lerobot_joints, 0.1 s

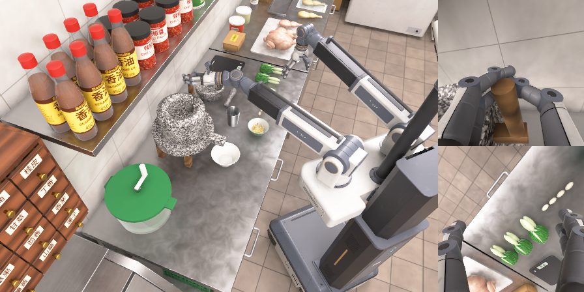R joints -14 102 227 0 -103 -76, 664 -13 230, 0 0 -100, 0 100 0, 126, tips 0 -75 146, 12 74 147, -12 74 147. L joints 22 94 152 -73 -36 150, 713 589 346, 54 83 -12, 80 -55 -24, 0, tips 0 -2 140, 12 -2 143, -12 -1 145. Torso joints 677. Camera -447 923 1349, 57 -25 -79, -39 -92 1
{"right_j1.pos": -14.4, "right_j2.pos": 102.5, "right_j3.pos": 227.2, "right_j4.pos": 0.0, "right_j5.pos": -102.6, "right_j6.pos": -75.6, "right_grip.pos": 100, "right_thumb_x.pos": 0.0, "right_thumb_y.pos": -74.9, "right_thumb_z.pos": 145.6, "right_index_x.pos": 11.5, "right_index_y.pos": 73.6, "right_index_z.pos": 146.7, "right_middle_x.pos": -11.5, "right_middle_y.pos": 73.6, "right_middle_z.pos": 146.7, "left_j1.pos": 22.1, "left_j2.pos": 94.1, "left_j3.pos": 152.3, "left_j4.pos": -72.7, "left_j5.pos": -36.5, "left_j6.pos": 149.6, "left_grip.pos": 0, "left_thumb_x.pos": 0.0, "left_thumb_y.pos": -1.9, "left_thumb_z.pos": 139.5, "left_index_x.pos": 11.5, "left_index_y.pos": -2.2, "left_index_z.pos": 143.5, "left_middle_x.pos": -11.5, "left_middle_y.pos": -0.8, "left_middle_z.pos": 144.6, "t1.pos": 676.7}

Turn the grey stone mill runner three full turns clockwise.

{"right_j1.pos": -14.4, "right_j2.pos": 102.5, "right_j3.pos": 226.9, "right_j4.pos": 0.0, "right_j5.pos": -102.5, "right_j6.pos": -75.7, "right_grip.pos": 100, "right_thumb_x.pos": 0.0, "right_thumb_y.pos": -74.9, "right_thumb_z.pos": 145.6, "right_index_x.pos": 11.5, "right_index_y.pos": 73.6, "right_index_z.pos": 146.8, "right_middle_x.pos": -11.5, "right_middle_y.pos": 73.6, "right_middle_z.pos": 146.8, "left_j1.pos": 19.5, "left_j2.pos": 94.4, "left_j3.pos": 115.5, "left_j4.pos": -74.8, "left_j5.pos": -42.3, "left_j6.pos": 152.3, "left_grip.pos": 0, "left_thumb_x.pos": 0.0, "left_thumb_y.pos": -23.9, "left_thumb_z.pos": 124.5, "left_index_x.pos": 11.5, "left_index_y.pos": 14.5, "left_index_z.pos": 133.6, "left_middle_x.pos": -11.5, "left_middle_y.pos": 19.7, "left_middle_z.pos": 132.2, "t1.pos": 676.6}
